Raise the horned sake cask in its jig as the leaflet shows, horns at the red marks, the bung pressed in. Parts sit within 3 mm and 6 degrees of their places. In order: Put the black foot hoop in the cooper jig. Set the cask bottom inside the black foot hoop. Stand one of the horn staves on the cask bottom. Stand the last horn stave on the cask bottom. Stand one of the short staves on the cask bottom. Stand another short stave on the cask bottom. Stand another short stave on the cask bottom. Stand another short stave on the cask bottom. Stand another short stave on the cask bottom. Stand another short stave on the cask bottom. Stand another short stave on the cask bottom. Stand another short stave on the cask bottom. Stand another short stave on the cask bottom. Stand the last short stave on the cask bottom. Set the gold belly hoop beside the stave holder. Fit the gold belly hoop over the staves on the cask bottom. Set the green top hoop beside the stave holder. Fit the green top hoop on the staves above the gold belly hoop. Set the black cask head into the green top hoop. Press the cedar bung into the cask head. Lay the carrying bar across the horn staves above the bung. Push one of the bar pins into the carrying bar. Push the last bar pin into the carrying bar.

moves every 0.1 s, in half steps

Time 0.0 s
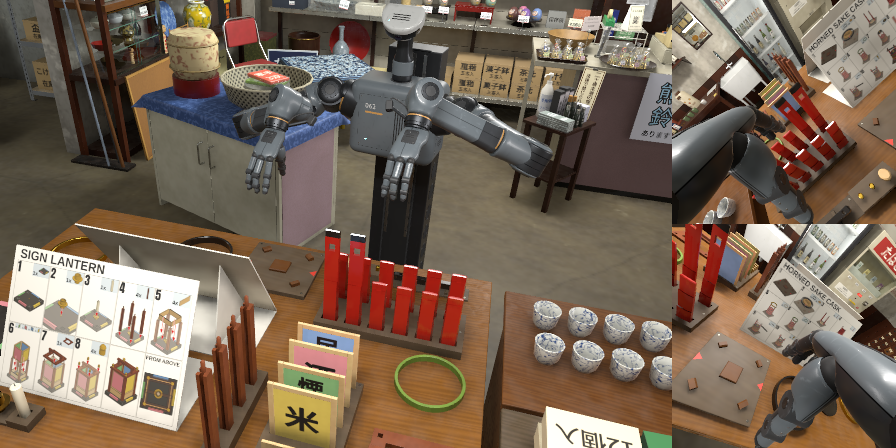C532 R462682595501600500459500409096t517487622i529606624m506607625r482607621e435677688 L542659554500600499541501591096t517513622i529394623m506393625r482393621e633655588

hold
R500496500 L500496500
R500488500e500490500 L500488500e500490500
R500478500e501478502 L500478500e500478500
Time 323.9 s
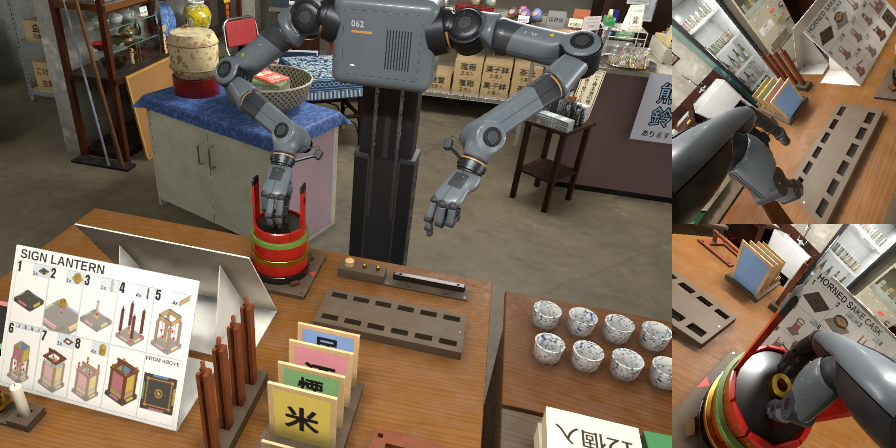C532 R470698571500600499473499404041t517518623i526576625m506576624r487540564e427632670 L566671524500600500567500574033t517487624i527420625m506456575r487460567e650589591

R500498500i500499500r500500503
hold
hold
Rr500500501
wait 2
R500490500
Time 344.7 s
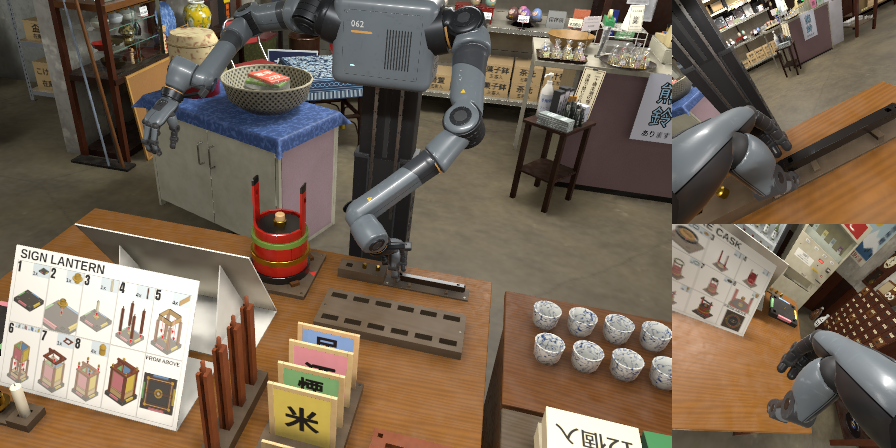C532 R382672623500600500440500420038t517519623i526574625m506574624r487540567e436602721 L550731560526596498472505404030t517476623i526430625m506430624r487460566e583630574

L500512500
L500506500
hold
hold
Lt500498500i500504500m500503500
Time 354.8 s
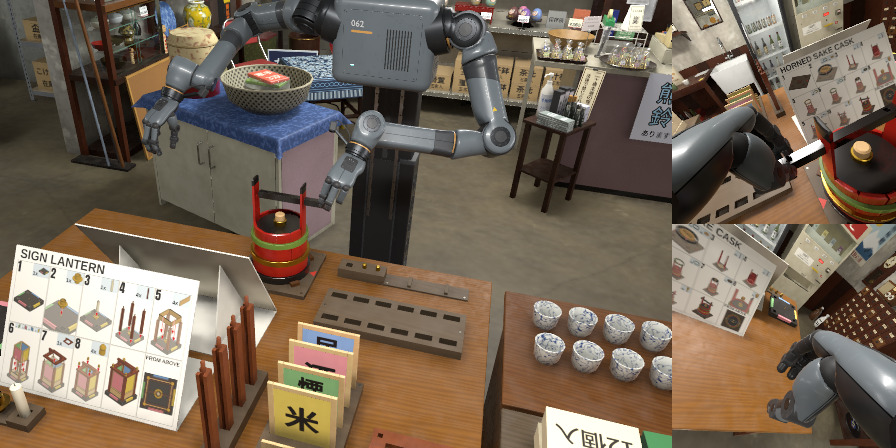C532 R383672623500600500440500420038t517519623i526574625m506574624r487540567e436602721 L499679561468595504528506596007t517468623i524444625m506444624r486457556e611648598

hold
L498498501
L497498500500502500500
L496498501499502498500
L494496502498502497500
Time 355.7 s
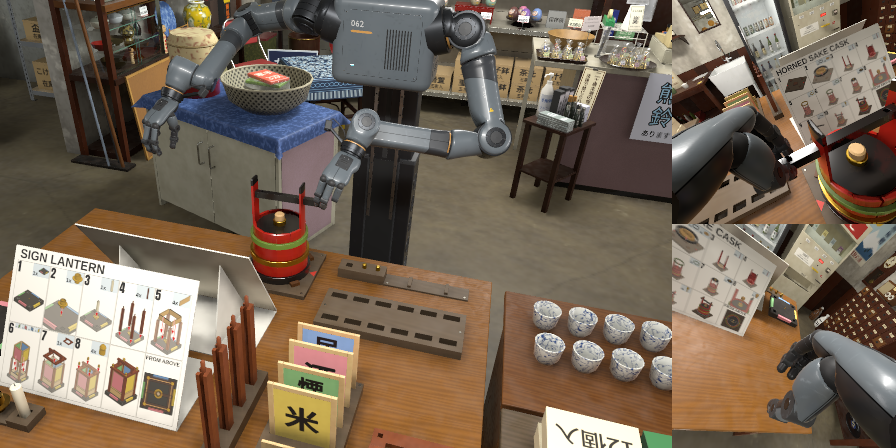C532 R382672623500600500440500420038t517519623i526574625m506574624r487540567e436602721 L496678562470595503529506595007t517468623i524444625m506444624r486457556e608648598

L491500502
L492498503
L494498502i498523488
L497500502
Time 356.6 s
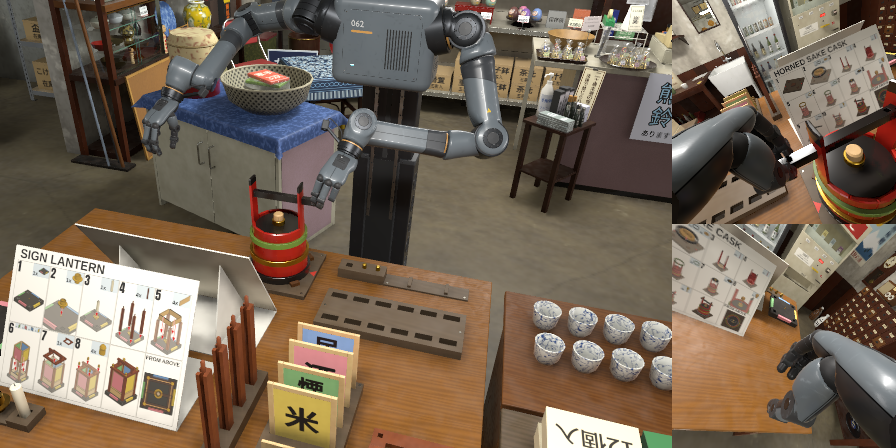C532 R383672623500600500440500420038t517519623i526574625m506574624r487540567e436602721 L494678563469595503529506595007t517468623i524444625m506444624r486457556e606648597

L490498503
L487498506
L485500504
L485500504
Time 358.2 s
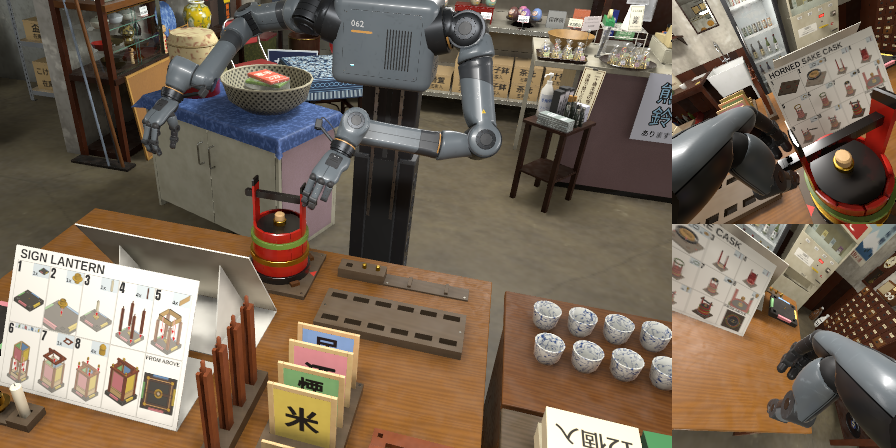C532 R382672623500600500440500420038t517519623i526574625m506574624r487540567e436602721 L490678564469595503529506595027t517476624i525432625m506432625r487459562e602649597

Lr500501504
Lr500501503
hold
Lr500500501
L502498499
L509498498
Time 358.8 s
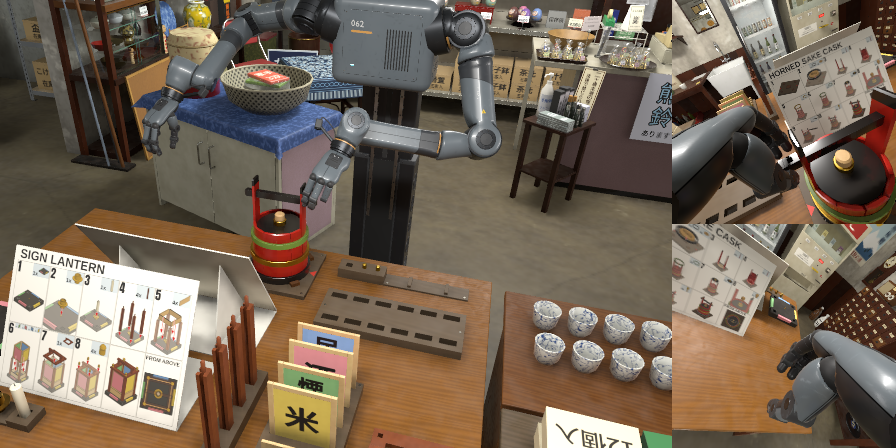C532 R382672623500600500440500420038t517519623i526574625m506574624r487540567e436602721 L490678564469595503529506595027t517475624i525432625m506432625r487460566e602649597

L518500496
L532502492
L544500491e541490501
L541504506
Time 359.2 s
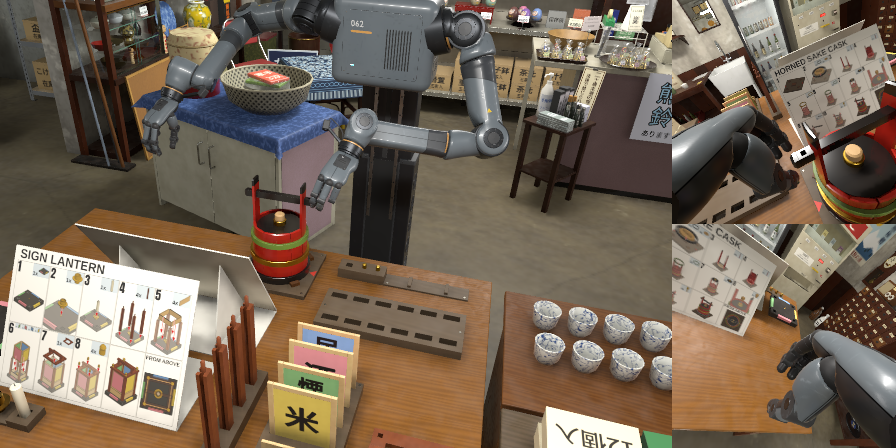C532 R382672623500600500440500420038t517519623i526574625m506574624r487540567e436602721 L496678562469595503529506595027t517475624i525432625m506432625r487460566e608648598

L527506522
L513506526
L500504520
L493502513
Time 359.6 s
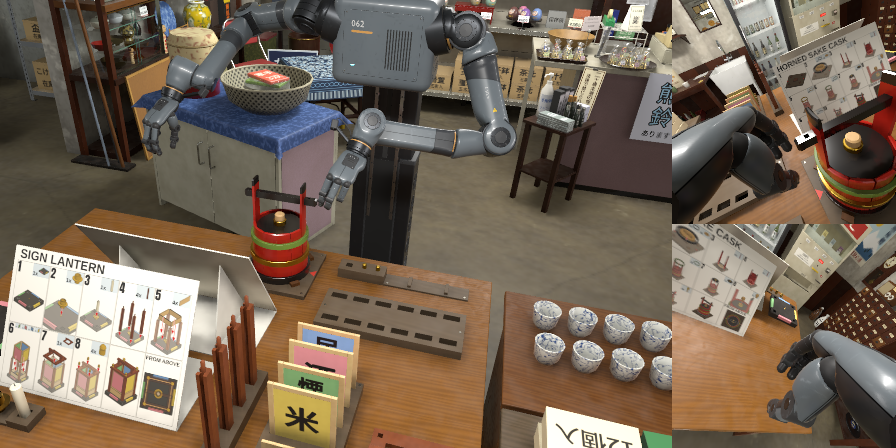C532 R383672623500600500440500420038t517519623i526574625m506574624r487540567e436602721 L500679567469595503529506595027t517475624i525432625m506432625r487460566e612649601

L489500506
L493500501
L497500500
L498500501
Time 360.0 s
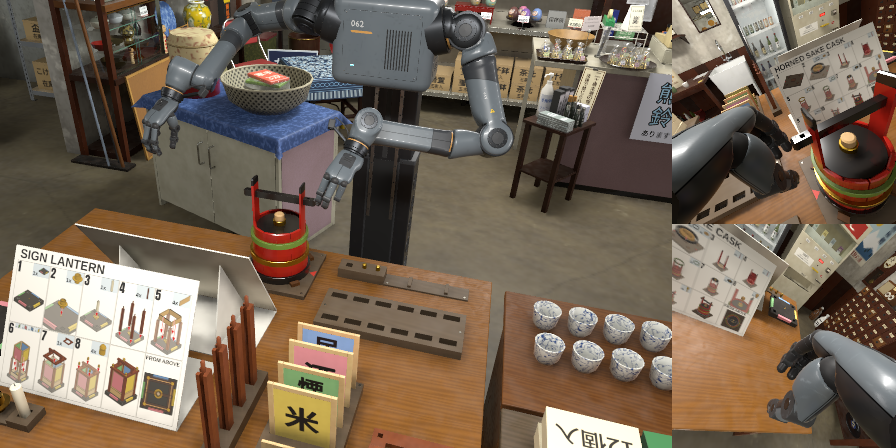C532 R383672623500600500440500420038t517519623i526574625m506574624r487540567e436602721 L498679568469595503529506595027t517475624i525432625m506432625r487460566e610649601

hold
hold
hold
L510494497
L521486494
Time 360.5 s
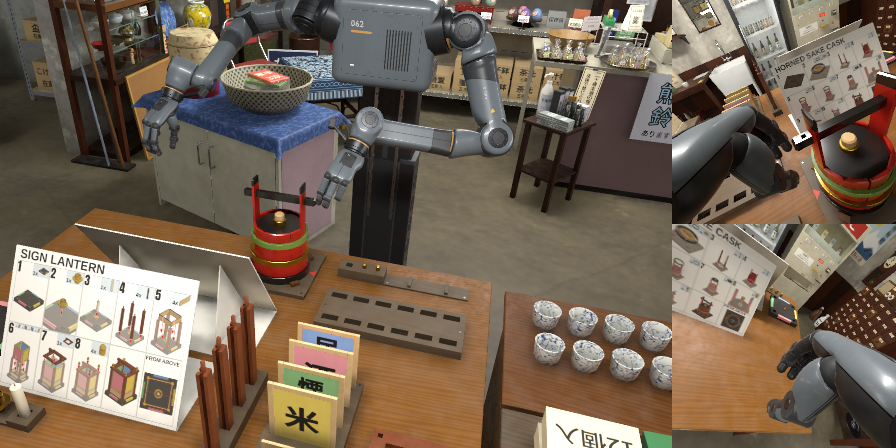C532 R382672623500600500440500420038t517519623i526574625m506574624r487540567e436602721 L500678567469595503529506595027t517475624i525432625m506432625r487460566e611649601

L527484492
L525484493
L515490496
hold
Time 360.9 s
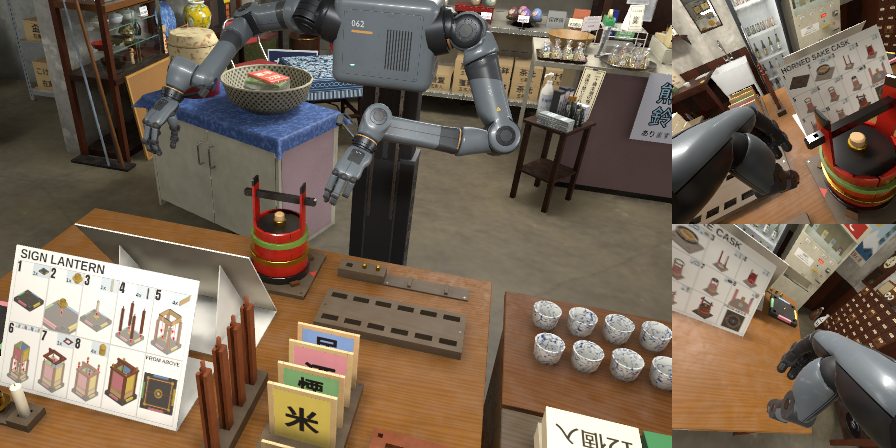C532 R383672623500600500440500420038t517519623i526574625m506574624r487540567e436602721 L504676566469595503529506595027t517475624i525432625m506432625r487460566e615648601

L500500500
hold
hold
Lt500504501i501495501m500503498
Lt500515502i502483503m500516486
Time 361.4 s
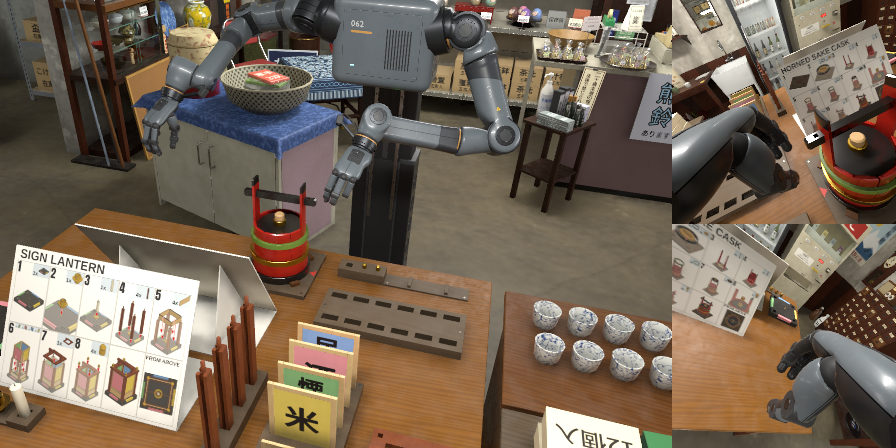C532 R382672623500600500440500420038t517519623i526574625m506574624r487540567e436602721 L504676566469595503529506595027t517476624i526431625m506433624r487460566e615648601

Lt500528500i503474501m500521471
Lt500531498i503470498m500519460
Lt500525496i502479496m500509466
Lm500503479
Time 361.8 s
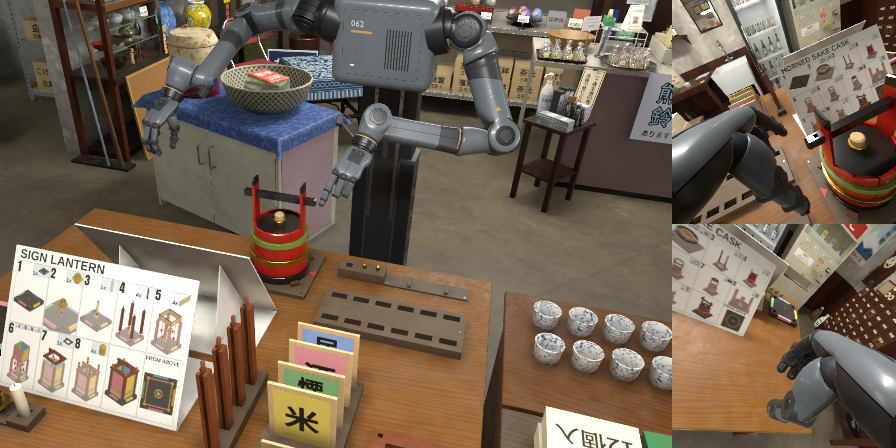C532 R382672623500600500440500420038t517519623i526574625m506574624r487540567e436602721 L504676566469595503529506595064t517507623i529398625m506456584r487460566e615648601

hold
Lm500500497
hold
hold
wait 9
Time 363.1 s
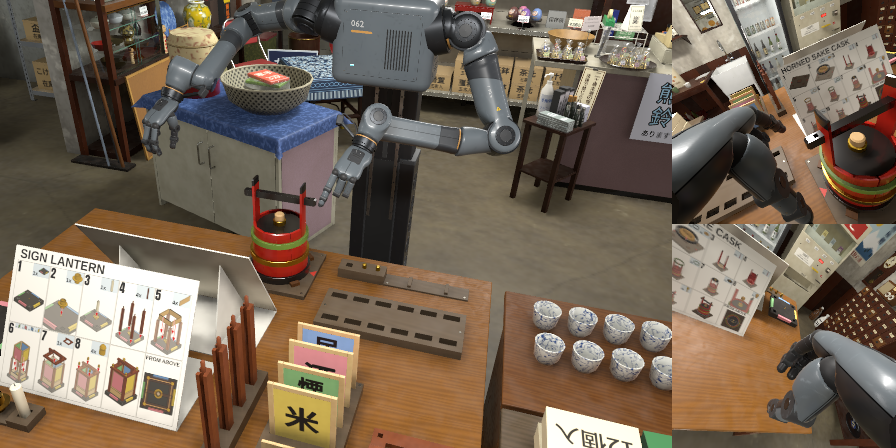C532 R382672623500600500440500420038t517519623i526574625m506574624r487540567e436602721 L504676566469595503529506595071t517513622i529395624m506456575r487460566e615648601

L507506499500508497500t500488502i499509501
L515512496499520493500t500483502i498515501e525476480
L522518493501538489500t500483502i499515501e537458463
R502500499 L528524490503554485500t500488500i499512500e543446451
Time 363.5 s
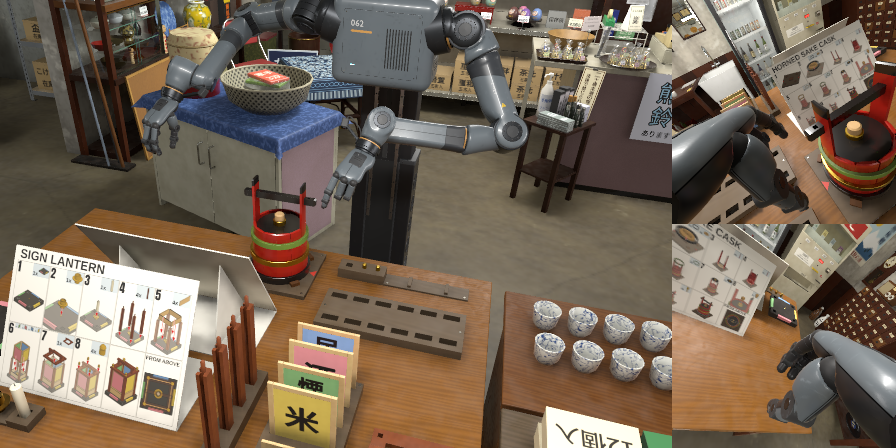C532 R382672623500600500440500420038t517519623i526574625m506574624r487540567e436602721 L507678566475597508544504590049t517498624i528409625m506456575r487460566e619643597

L527524492506564485500t500488500i499513500e538436445
L523522494506568488500t500487500i499512500e530428441
L522520495504570492500t500487500i499512500
L522522495502570496500t500491500i499512500
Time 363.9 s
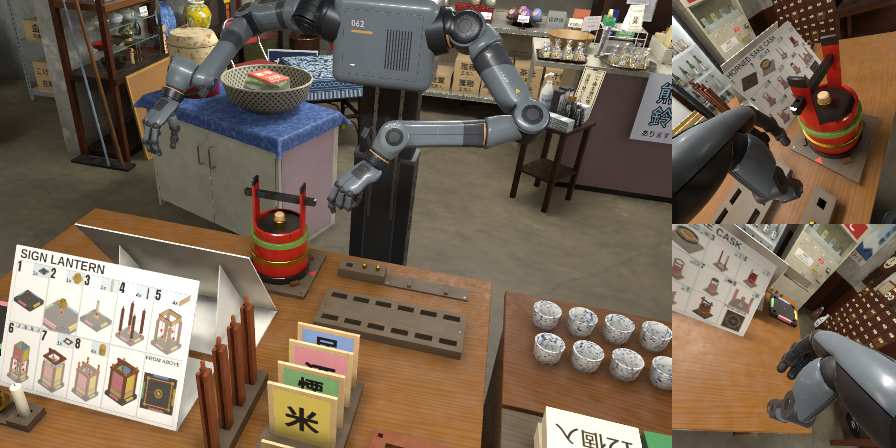C532 R383672623500600500440500420038t517519623i526574625m506574624r487540567e436602721 L512684565492598518581496558028t517484624i526423625m506456575r487460566e626628585

L523522497500570503500t500493500i499512500
L523522497497568510500t500493500i499505500
L526522497492568516500t500492500i499505500
L527526499486566521500t500493498i499509497m500500499
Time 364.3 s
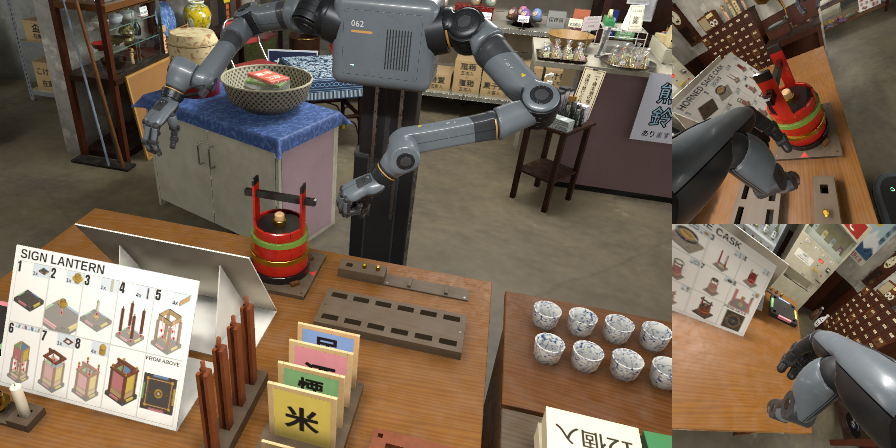C532 R383672623500600500440500420038t517519623i526574625m506574624r487540567e436602721 L518689564496598517599502510014t517475624i525433625m506456575r487460566e627615576

L528528500481560528500t500499500i500503500m500500501
L527530502476554531500t501497499i500504499m500501500
L530534502470550534500t500502501i500497502m500500501
L534538504466546537500t501496499i500503499m500500499
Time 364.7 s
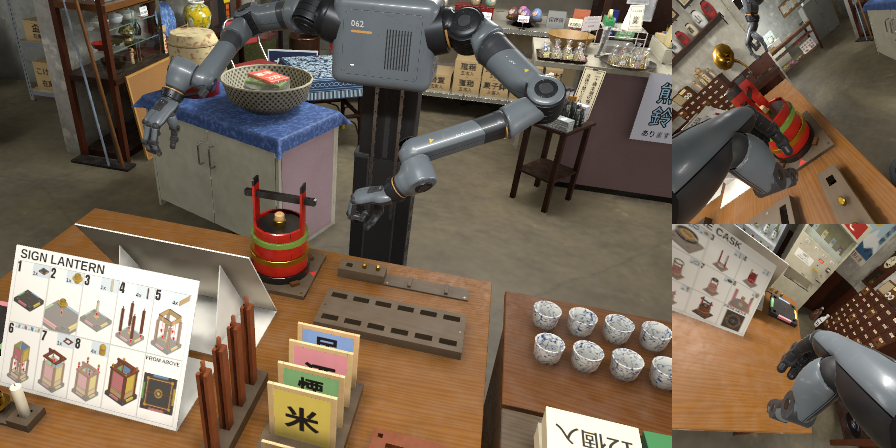C532 R382672623500600500440500420038t517519623i526574625m506574624r487540567e436602721 L523695564479598504592521467007t517471623i525438624m506457575r487460566e630614578

L537544504463544540500t501486496i499513495m500500497r500500498
L537552504460542539500t500499500i500499500m500499500r500500501
L539564505460542539500m500500501r500500501
L545574502460544537500
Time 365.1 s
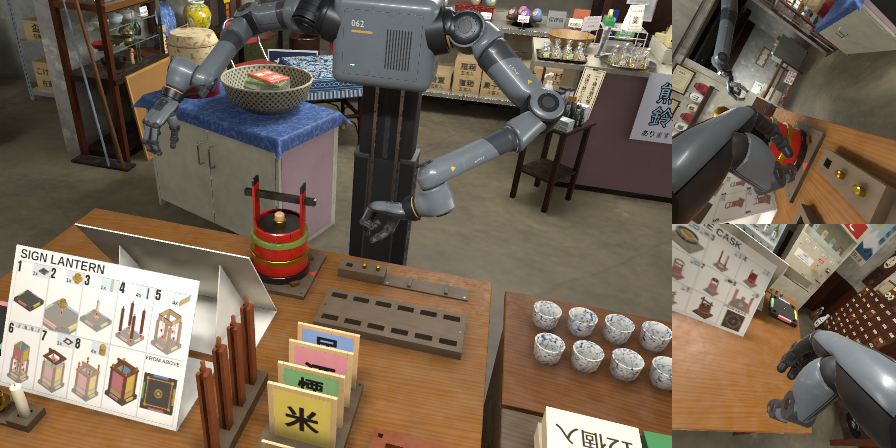C532 R383672623500600500440500420038t517519623i526574625m506574624r487540567e436602721 L530706564451586489568530434003t517468623i525440624m506456574r487460567e634626590

L542578502470538529500
L531576501482528519500e464546516
L518560501492516509500i500499500e467530503
L506536501e479516499
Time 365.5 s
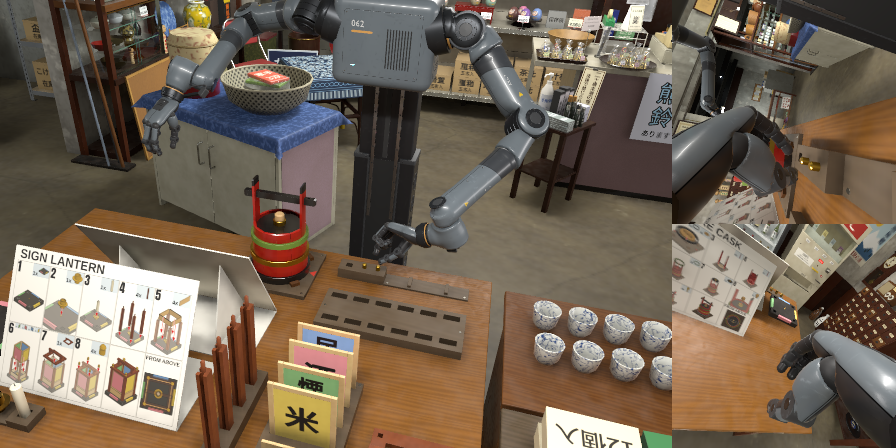C532 R383672623500600500440500420038t517519623i526574625m506574624r487540567e436602721 L537721564435575489547529417008t517471623i525437625m506456575r487459567e628636595

L500516500
L500504500
hold
hold
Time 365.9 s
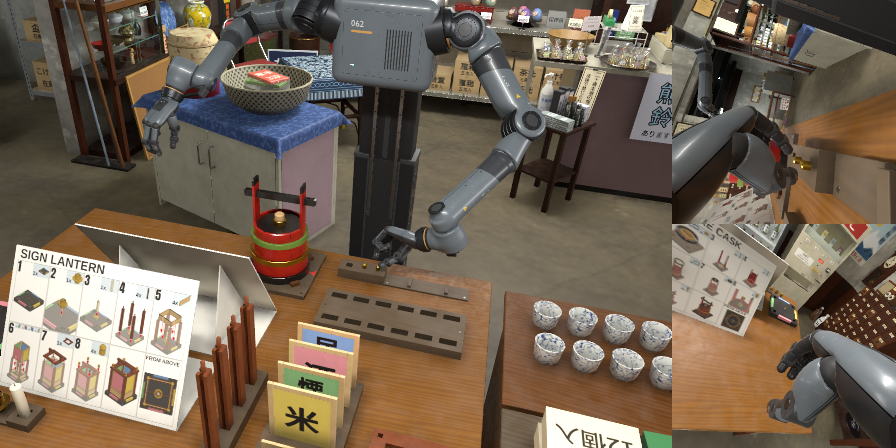C532 R383672623500600500440500420038t517519623i526574625m506574624r487540567e436602721 L537723565435575489547528416008t517471623i525436625m506456575r487459567e627637595

hold
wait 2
L500500497
hold
hold
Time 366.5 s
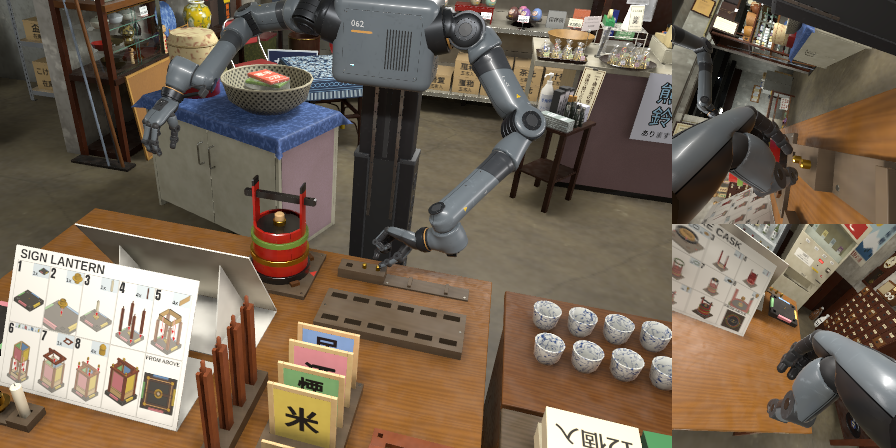C532 R383672623500600500440500420038t517519623i526574625m506574624r487540567e436602721 L537723564435575489547528416008t517471623i525436625m506456575r487459567e627637595

hold
L500504500
L500510500
L502516499
L503522498500502500500
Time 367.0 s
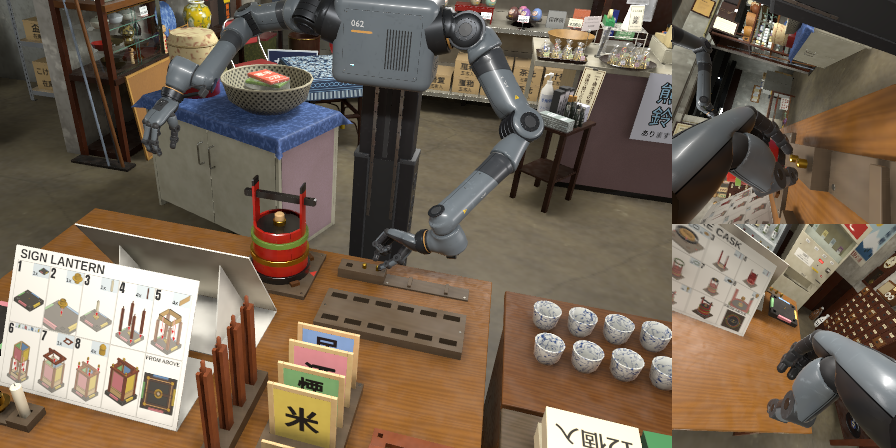C532 R383672623500600500440500420038t517519623i526574625m506574624r487540567e436602721 L537725564435575489547528416008t517471623i525436625m506456575r487459567e625638595

L502518496
L499512498
L500506500
L501504502
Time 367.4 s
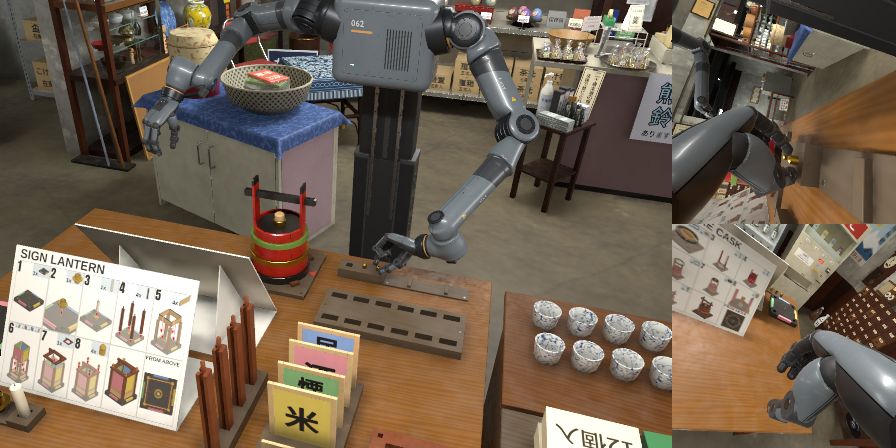C532 R383672623500600500440500420038t517519623i526574625m506574624r487540567e436602721 L537728563435575489546528416007t516470623i525436625m506456575r487459567e623639595

Lt501499501i500502500
Lt501497500i500504500
hold
Lt501496500i500504500
